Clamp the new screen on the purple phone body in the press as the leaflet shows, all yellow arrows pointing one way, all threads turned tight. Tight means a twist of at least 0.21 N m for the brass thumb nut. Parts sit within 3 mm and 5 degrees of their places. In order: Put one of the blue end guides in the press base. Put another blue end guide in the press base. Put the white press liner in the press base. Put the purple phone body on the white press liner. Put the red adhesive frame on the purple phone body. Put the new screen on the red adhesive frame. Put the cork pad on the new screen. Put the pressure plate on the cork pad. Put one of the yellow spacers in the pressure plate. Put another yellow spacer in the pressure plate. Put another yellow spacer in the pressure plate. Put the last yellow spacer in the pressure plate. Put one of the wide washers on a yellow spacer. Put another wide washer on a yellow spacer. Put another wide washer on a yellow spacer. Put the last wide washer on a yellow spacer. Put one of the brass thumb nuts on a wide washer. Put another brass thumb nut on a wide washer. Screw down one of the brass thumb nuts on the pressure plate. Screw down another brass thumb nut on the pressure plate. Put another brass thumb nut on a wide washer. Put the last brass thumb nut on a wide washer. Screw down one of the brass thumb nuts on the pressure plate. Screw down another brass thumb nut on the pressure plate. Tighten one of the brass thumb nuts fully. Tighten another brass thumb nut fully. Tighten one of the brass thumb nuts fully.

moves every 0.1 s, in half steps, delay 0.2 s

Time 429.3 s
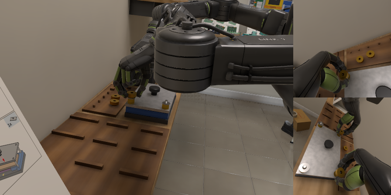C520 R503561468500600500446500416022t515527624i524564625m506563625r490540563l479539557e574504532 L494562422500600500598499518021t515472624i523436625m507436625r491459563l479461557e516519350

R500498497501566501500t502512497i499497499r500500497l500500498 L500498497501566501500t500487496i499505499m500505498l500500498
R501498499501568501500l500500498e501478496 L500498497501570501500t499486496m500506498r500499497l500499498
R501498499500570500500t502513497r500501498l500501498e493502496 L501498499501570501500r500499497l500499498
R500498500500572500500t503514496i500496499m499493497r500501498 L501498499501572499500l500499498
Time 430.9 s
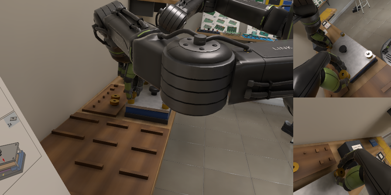C520 R502561469499600501465499594020t514528624i524562624m506563625r490542556l478542551e550494507 L494562422501600499455499411019t516471624i524437625m506437625r490457556l478458551e518521339

R504498499499498499500t500495500i500504500m500503499e501484493 L504498501500498500500t500504500i500496500m500496500
R504498499499470499500i500504500m500503499e511480508 L503498500500472500500t499504500i500495500m500495500
R503498500500436500500t500498500i500503500 L503498500500436500500
R501498501500414500500i500502500m500503500r500499502l500499501 L501498499500414500500t499501500m500498500r500501502l500501501
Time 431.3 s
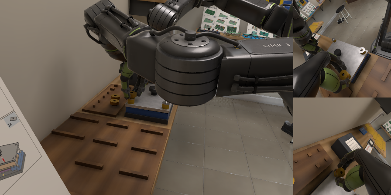C520 R502561469500600501483499599025t514525624i524564625m506566626r490542556l478542551e549489501 L494562422500600499440499420024t518474624i524435625m506435625r490457556l478458551e517521344

R500496500500408500500i500502500m500503500r500499504l500499504 L503498500500410500500t499500500i500499500m500499500r500501504l500502504
R503498500500410500500t501500500i500502500l500499503 L501498501500410500500t498500500i500499500m500499500r501503504l501503504
R501500501500412500500i500502500r500499506l501499505 L501498501501410501500r500501505l501501505
R500498500499414501500 L503498500503412500500i500499500m501499500e508500480
